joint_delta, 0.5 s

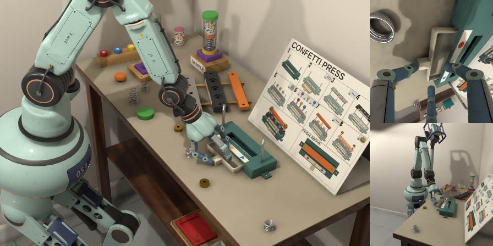R joints -9 16 131 1 -11 -17, 461 84 821, 54 11 -83, 75 38 54, 60, tips 0 -38 146, 33 19 146, -33 19 147. Torso joints 174. Camera 811 -1180 1895, -28 76 -59, 94 34 0

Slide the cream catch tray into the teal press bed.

R487519502498416633501t500499500i500500500m500500500
